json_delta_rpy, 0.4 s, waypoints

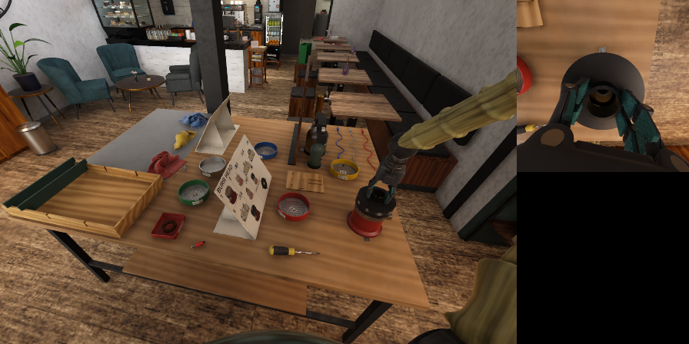R 580 -653 195, 0 0 -100, -72 -70 0, 55. Base. Head -16 40. Camera 132 -24 817, 74 -21 -64, -27 -96 0

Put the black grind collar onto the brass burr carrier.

{"arm": {"position": {"x": 0.9, "y": -0.7, "z": -16.0}, "rotation": {"roll": -0.1, "pitch": -0.2, "yaw": 0.1}, "grip": 0.41}, "base": {"forward": -0.1, "left": 0.0, "turn_left": 0.0}, "head": {"pan": 0.1, "tilt": 0.0}}
